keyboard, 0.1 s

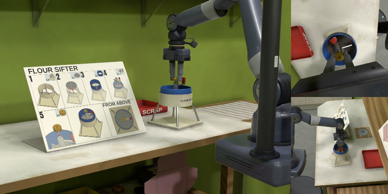R 128 213 1768, 0 100 1, 70 1 -71, 28. Base. Camera 408, 0 16 99, 100 -1 0

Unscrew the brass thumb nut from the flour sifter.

> s1 q12 x28
